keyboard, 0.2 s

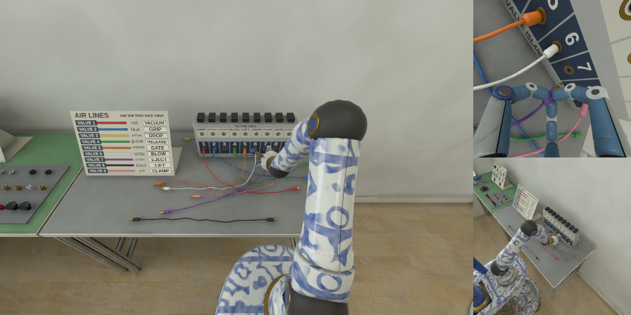R 145 681 611, -1 65 76, 87 -37 32, 10, tips 0 -14 132, 9 4 131, -13 7 132. Base. Head 0 48. Camera 1594, 0 74 67, 100 0 0

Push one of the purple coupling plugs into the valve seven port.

> a3 r2 w9 q1 x10 thumb 0 2 -1 middle 1 -1 -1
